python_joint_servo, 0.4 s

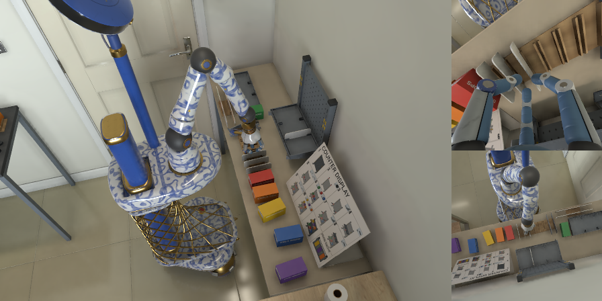R joints -32 27 -31 137 45 18 -64, 393 19 885, 10 -1 -99, 90 44 9, 20, tips 0 -18 146, 16 9 147, -16 9 146. Torso joints 578. Base. Camera 56 -964 2217, 12 60 -79, 95 -29 -8
arm.servo_j([-0.555, 0.479, -0.536, 2.396, 0.790, 0.313, -1.122])
arm.gripper.move(0.020)
arm.move_thumb(0.000, -0.018, 0.146)
arm.move_index(0.016, 0.009, 0.147)
arm.move_middle(-0.016, 0.009, 0.146)
torso.move(0.578)
base.move(0.000, 0.000, 0.000)

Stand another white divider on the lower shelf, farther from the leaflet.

arm.servo_j([-0.550, 0.502, -0.530, 2.394, 0.859, 0.307, -1.186])
arm.move_middle(-0.015, 0.009, 0.146)
